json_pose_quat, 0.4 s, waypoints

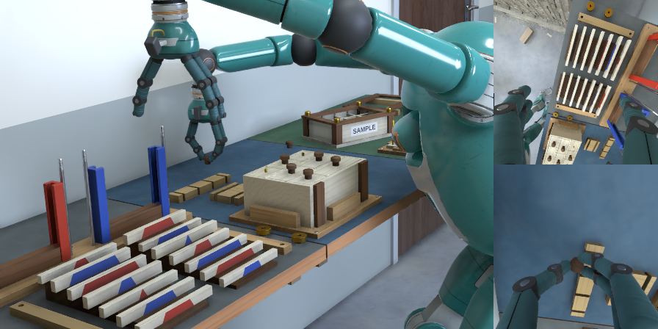R 604 -303 71, 0 1 -100, -91 41 0, 11, tips 0 -15 144, 12 11 146, -12 15 146. L 620 364 328, -1 0 -100, 91 -41 -1, 126, tips 0 75 145, 12 -74 147, -12 -74 147. Base. Camera 517 1694 598, -1 -96 -27, -100 2 -5
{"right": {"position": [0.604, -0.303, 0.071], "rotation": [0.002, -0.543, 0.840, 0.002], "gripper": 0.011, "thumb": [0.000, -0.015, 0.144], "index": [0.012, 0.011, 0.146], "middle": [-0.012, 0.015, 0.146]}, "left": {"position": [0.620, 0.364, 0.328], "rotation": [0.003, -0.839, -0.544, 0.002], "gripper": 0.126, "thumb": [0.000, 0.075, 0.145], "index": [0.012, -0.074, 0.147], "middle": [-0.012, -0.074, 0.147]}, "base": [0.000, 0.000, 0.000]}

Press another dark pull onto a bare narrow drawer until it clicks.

{"right": {"position": [0.564, -0.216, 0.100], "rotation": [-0.002, -0.543, 0.840, 0.010], "gripper": 0.000, "thumb": [0.000, -0.005, 0.140], "index": [0.012, 0.003, 0.143], "middle": [-0.012, 0.006, 0.143]}}
